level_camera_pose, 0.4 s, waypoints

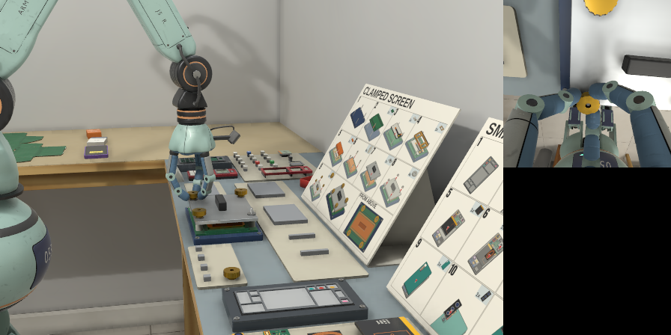R -125 354 1243, -1 100 0, -25 0 -97, 19, tips 0 -16 146, 18 1 145, -11 15 146. Base. Camera 410, 0 24 97, 100 1 0
R469589561499600500475500403019t500500500i500500500m500500500 B500500500

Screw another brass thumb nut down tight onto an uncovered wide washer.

R469588560500600500422500437002t501517491i472507488m511470486
